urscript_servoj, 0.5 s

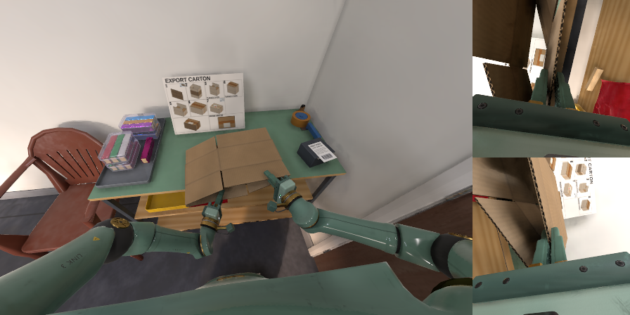R joints 19 49 -65 107 -58 -42 35, 464 -175 104, 92 36 -16, 16 4 99, 3. L joints 47 9 -126 63 -32 -91 78, 457 13 3, 92 -39 0, 0 1 -100, 13. Torso joints 379. Base. Head -7 50. Camera 128 -9 632, 64 -8 -77, -12 -99 0
servoj([0.3378, 0.8591, -1.1428, 1.8604, -1.0095, -0.7386, 0.6144]) # right
rq_move(248) # right
servoj([0.8247, 0.1548, -2.1991, 1.1076, -0.5645, -1.5849, 1.3665]) # left
rq_move(225) # left
set_torso([0.379])
set_base([0.000, 0.000, 0.0000])
set_head([-0.1209, 0.8725])

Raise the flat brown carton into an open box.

servoj([0.3423, 0.8634, -1.1446, 1.8816, -1.0269, -0.7582, 0.6383]) # right
rq_move(255) # right
servoj([0.8265, 0.2860, -2.1769, 1.1824, -0.6480, -1.5823, 1.4000]) # left
rq_move(255) # left
set_base([0.000, 0.000, -0.0001])
set_head([-0.1183, 0.8720])
